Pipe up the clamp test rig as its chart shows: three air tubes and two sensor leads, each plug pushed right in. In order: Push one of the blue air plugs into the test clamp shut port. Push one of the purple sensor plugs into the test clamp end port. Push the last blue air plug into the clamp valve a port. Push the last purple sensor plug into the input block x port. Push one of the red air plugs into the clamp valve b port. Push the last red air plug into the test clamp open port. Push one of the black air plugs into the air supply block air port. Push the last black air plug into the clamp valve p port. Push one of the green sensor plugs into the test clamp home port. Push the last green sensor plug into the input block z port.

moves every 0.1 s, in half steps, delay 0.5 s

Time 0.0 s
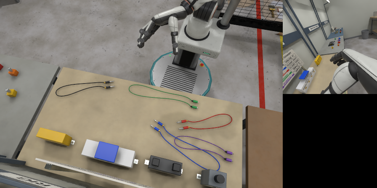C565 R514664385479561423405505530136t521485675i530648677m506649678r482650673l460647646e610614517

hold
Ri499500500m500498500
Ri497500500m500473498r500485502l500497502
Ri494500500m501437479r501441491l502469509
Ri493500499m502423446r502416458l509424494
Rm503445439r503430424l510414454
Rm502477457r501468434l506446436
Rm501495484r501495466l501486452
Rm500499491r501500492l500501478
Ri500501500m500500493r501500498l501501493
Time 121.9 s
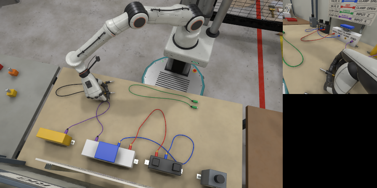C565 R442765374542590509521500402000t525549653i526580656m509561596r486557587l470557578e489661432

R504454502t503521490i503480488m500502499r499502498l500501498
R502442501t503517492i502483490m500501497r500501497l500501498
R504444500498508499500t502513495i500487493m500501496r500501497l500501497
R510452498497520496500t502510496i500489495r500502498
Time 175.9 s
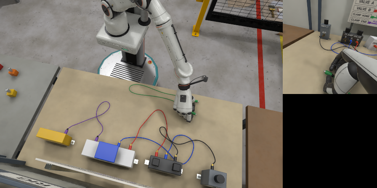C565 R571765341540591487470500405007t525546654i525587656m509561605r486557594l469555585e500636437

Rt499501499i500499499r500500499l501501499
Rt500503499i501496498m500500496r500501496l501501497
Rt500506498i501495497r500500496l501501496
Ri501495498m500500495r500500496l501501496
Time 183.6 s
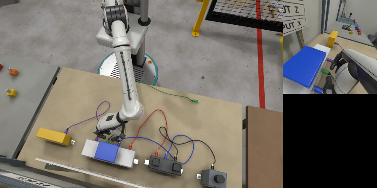C565 R451752302498592462403507523014t525542655i525593656m509562600r486559589l469556580e467646413

R583498548501466503500r500499502l501500502
R584500546501466503500
R583500544502466501500
R585498544502464501500
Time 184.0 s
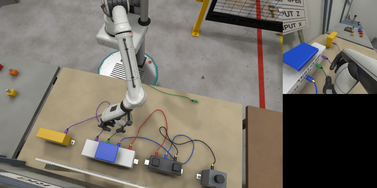C565 R459748312502592462401507511014t525542655i525592656m509562605r486559591l469556582e469634421

R585498544502464501500
R584498546502464501500
R585498544502464501500
R585500544501464498500
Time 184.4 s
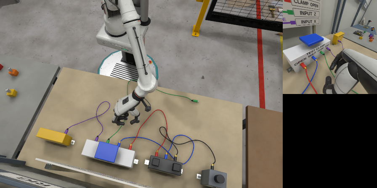C565 R478748322510593464401505485014t525542655i525592656m509562605r486558594l470556584e474626431

R585500544501464498500
R583498544500466500500
R583498544500466500500
R585500544502464501500
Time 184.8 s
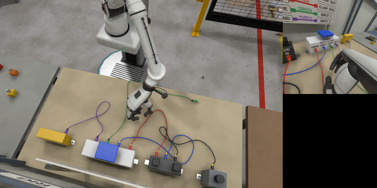C565 R498748331517593469409503459014t525542655i525592656m509562605r486558594l470556585e478622438

R586498543500464500500
R584498542500464500500
R586500543500464500500
R586500543500464500500
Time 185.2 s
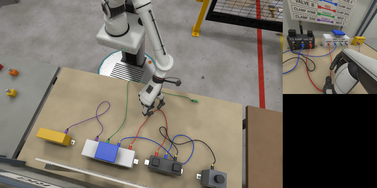C565 R517748341524594475423502436014t525542655i525592656m509562605r486558594l470556585e481619445

R588500544500464500500
R586500543500464500500
R581508535498466499500
R573518529498468499500
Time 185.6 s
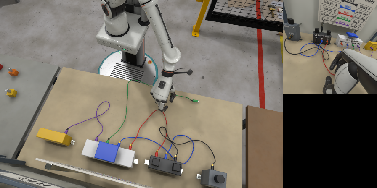C565 R537749351528594482443501418014t525542655i525592656m509562605r486558594l470556585e484618449

R552528518500476500500
R529528504501486498500
R514516498
R501504498499498497500
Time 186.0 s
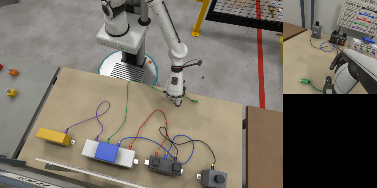C565 R556750360531595490467500406014t525542655i525592656m509562605r486558594l470556585e488618452

hold
hold
hold
hold
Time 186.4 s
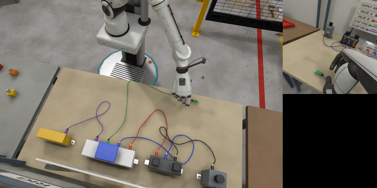C565 R567756364532595495482500402014t525542655i525592656m509562605r486558594l470556585e493622450

hold
hold
R496498500
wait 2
R500498500
R509502500
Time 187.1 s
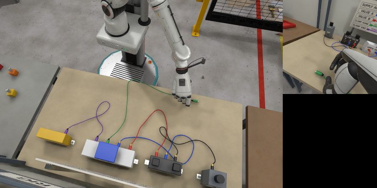C565 R567756363533594494483500402014t525542655i525592656m509562605r486558594l470556585e494622450

R522510498
R533518497500498500500
R539522495
R533524497500498500500
R519524499
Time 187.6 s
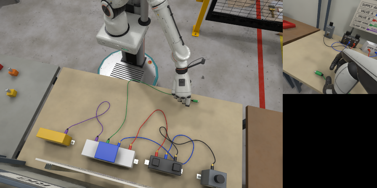C565 R566756363533594494482500402014t525542655i525592656m509562605r486558594l470556585e494622450

R509520500
R504518500
R502512501
R499506502
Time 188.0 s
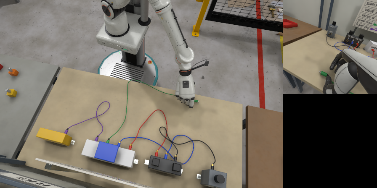C565 R573760362532594495483500401014t525542655i525592656m509562605r486558594l470556585e498627447

Rt499504501i500496501
hold
Ri500496501
Rt500503500i501495500
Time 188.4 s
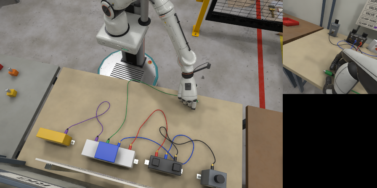C565 R576765362532595495484500401014t525542655i525592656m509562605r486558594l470556585e502630445

Ri501495500
Rt500502500i501495500
R497504501t499503501i500496501
Ri500496501
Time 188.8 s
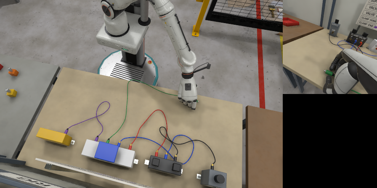C565 R577765362533594495484500401009t525545654i525588656m509562605r486557594l470556585e502631445

Rt499499500i499500500
Rt500501499i500498498m499500499r500500499l500500499
Rt501503498i501496497m500500495r500500496l500500496
Rt500505498i501494497l501501496
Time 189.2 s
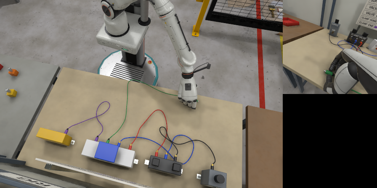C565 R577765362532594495484500401004t525547654i526583656m509562605r486557594l470556585e502631445

Ri501495498m500500495r500500496l501501496
Rt500506499i501495498m500500496r500500496l501501497
Rm500500496r500500496l501501497
Rm500500496r500501496l501501497
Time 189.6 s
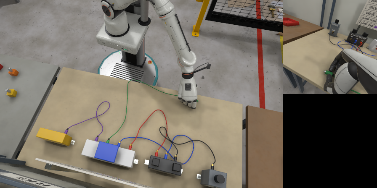C565 R577765361532594495484500401002t525548654i526581656m509562605r486558594l470556584e502631445

Ri501494498m500500496r500501496l500501497
R497492501500502500500t501512496i502489495m500500496r500501496l500501497
R496472503500506500500t502520491i504482489m500501497r499501497
R496452500498508499500t503521490i504480488m500501497r499501498l500501498
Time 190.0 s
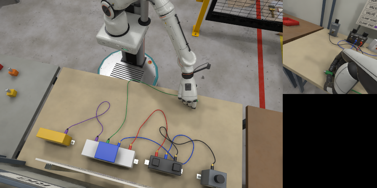C565 R577765362532594495484500401001t525549653i526580656m509562599r486557588l470557579e502631445

R490442493500510500500t502518492i504482491m500501497r499502498l500501498
R476448476500512500500t502520490i504480489r500502498
R455456452500516500500t503522489i505479487r500502498
R439466436502520501500t504524488i505478486
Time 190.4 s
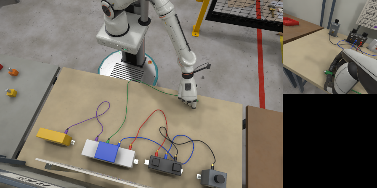C565 R576765362532595495483500401000t525550654i527579656m509562594r486558583l470558575e502631445

R434468427500522500500t503520490i504481488m500501499r500501498l500500499
R430470427499522502500t502516492i503485491m500501498l500500498
R428472431499522502500t501511495i502488494r499501498
R421474436500524500500t502514493i503486492r499501499
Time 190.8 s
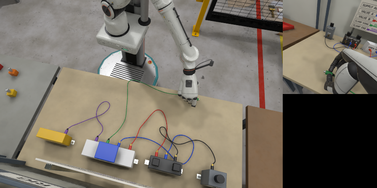C565 R574754359532594492476500403000t524551654i526579656m509564590r486560581l469560573e498626448

R414476444500526500500t502512495i502488494
R410478453499526502500m500500501r500500501l501500501
R405480462499526502500t502514493i503486492
R403484470499524502500t502512494i503488493
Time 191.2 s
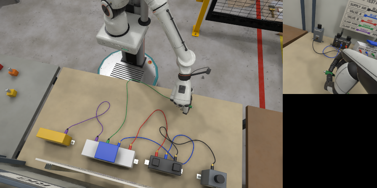C565 R560747344530594487461500408000t524551654i526579656m509564589r486561579l469560572e493625444

R399484477499526502500i502489494
R397486480499526502500t502513494i502487493
R397488480499526502500t502516492i502485491
R397488485499526502500t503518491i504483490
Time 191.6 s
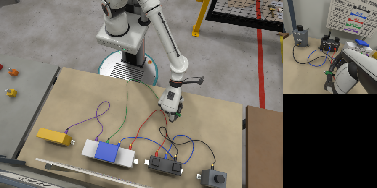C565 R541742330528595482444501417000t524550654i526579657m509565588r485562578l468560571e487624441

R397490489499526502500t502516492i503485491
R395494494499526502500t503518491i504483490
R396494500499524502500t503516492i503485491
R396496504499524502500t503518491i504483490
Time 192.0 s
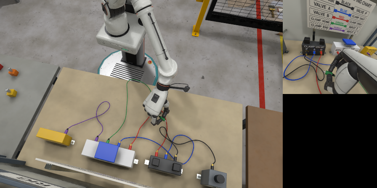C565 R519739324524595478430501429000t524550654i526579657m509565589r486561579l469560572e481622440

R395500511501524503500
R397502516502522501500
R398502519500522500500t503520489i504481488
R398502523499522502500t504523488i505479487
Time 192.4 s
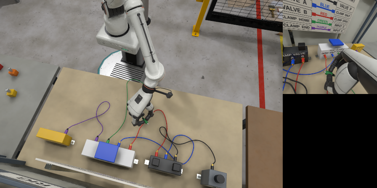C565 R496737321519595473417501444000t524551654i526579656m509565589r486561579l469560572e474620439

R395504524501522503500t504522488
R399504521501522503500t503518491i504483490r500500499
R397506520501522503500t503520490i504481489
R399506521499520502500t504523488i505479487
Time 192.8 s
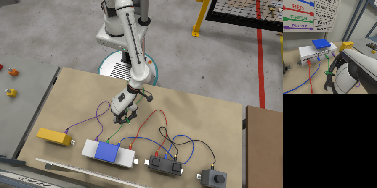C565 R473738323514595471409501459000t524551654i526579656m509565589r486561579l469560572e467618440

R395508520499520502500t504522488
R398510519501520503500t503518491i504483490
R399510517501520503500t503520490i504481489
R396512513499520502500t504523488i505479487
